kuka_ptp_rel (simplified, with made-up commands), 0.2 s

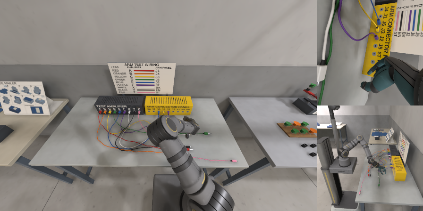R joints -47 59 -56 121 -20 -39 5, 549 -67 76, 40 -57 -72, 83 56 1, 14, tips 13 20 104, 12 58 105, 5 36 62. Torso joints 584. Base. Camera 22 161 760, 71 2 -70, 3 -100 0

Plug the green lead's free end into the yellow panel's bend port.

PTP_REL {A1 -0.50, A2 2.57, A3 -0.60, A4 0.05, A5 5.39, A6 4.74, A7 2.17}
GRIP(14.5)
